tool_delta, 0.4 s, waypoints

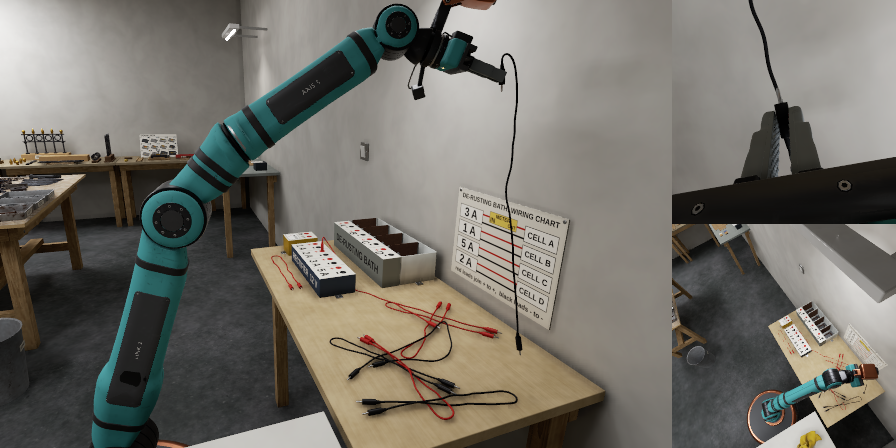R 320 -59 862, 94 33 1, 0 -1 100, 11. Camera 619, 0 28 96, 100 -1 0

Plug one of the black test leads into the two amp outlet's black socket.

R493503499500498499489
